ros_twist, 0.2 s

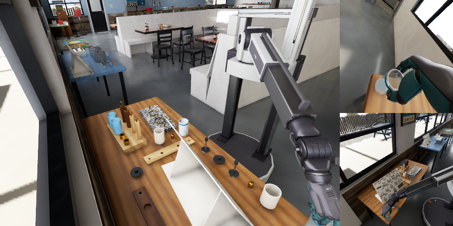R 688 540 82, 0 0 -100, 65 76 0, 48, tips 15 16 122, 23 80 123, 6 78 123, -8 29 71, -17 30 62. Base. Camera 1213 423 683, -60 -60 -53, -69 72 -4

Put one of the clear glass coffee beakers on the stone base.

twist: {linear: {x: -0.001, y: 0.001, z: 0.072}, angular: {x: 0.00, y: 0.00, z: 0.00}}
gripper: {position: 0.033}
thumb: {thumb_x: 0.000, thumb_y: 0.000, thumb_z: 0.000}
index: {index_x: 0.000, index_y: 0.000, index_z: 0.000}
middle: {middle_x: 0.000, middle_y: 0.000, middle_z: 0.000}
ring: {ring_x: 0.001, ring_y: -0.003, ring_z: -0.011}
little: {little_x: 0.001, little_y: 0.001, little_z: -0.005}
cmd_vel: {linear: {x: 0.000, y: 0.000}, angular: {z: 0.00}}
